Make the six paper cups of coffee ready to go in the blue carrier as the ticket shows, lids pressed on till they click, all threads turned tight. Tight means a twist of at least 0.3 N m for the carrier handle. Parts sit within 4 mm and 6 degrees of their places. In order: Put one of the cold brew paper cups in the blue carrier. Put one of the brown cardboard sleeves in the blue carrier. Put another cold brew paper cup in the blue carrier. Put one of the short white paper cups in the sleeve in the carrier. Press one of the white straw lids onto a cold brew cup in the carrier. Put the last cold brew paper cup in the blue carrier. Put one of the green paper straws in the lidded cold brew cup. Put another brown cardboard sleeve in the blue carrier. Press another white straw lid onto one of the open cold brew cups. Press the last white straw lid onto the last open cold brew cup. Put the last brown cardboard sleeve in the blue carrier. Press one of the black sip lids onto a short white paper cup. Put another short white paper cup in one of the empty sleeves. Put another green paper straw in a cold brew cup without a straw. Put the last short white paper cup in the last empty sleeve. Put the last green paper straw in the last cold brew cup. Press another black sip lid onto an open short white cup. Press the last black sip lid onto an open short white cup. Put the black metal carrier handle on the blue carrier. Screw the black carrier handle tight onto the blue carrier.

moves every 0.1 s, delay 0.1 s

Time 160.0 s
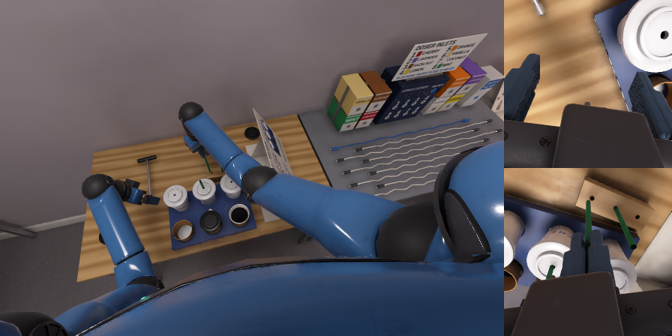C560 R452682373497600503575500566007e507624311 L397695333508596527596500472094e435650251 E486560

R469471468500515500500 L448505515502482501500
R470470467500515500500 L448506515502482501500
R472472465500515500500 L448507515502483501500
R473475464500514500500 L448509515502483501500
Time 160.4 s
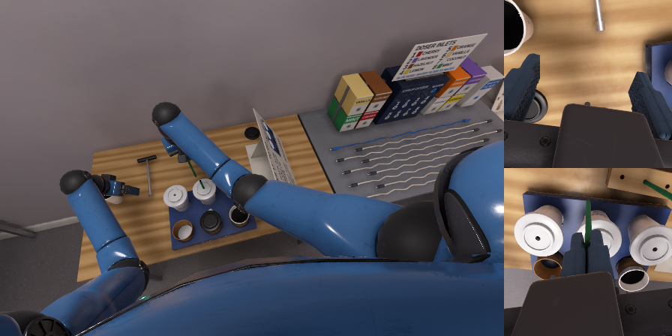C560 R440670360497600505587500549007e501624305 L374697340501595531600500498094e425646261 E486560

R472481462499514500500 L449511515502482501500
R473489463499513500500 L452513514502483501500
R480499472499509500500 L463514510502487501500
R487506484499505500500 L477513506501492501500
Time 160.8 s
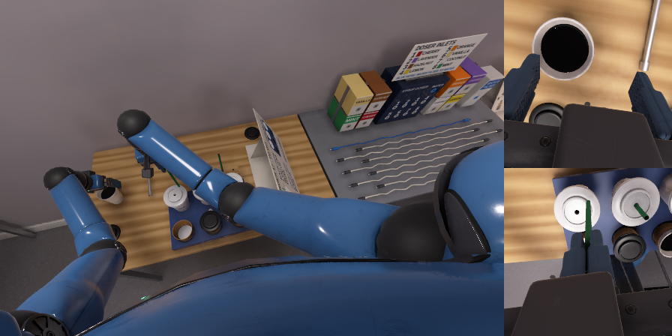C560 R427662343499600505596500529007e493622298 L352702347492594533597500524094e412638270 E486560

R495505493499503500500 L489508503501496501500
hold
hold
hold
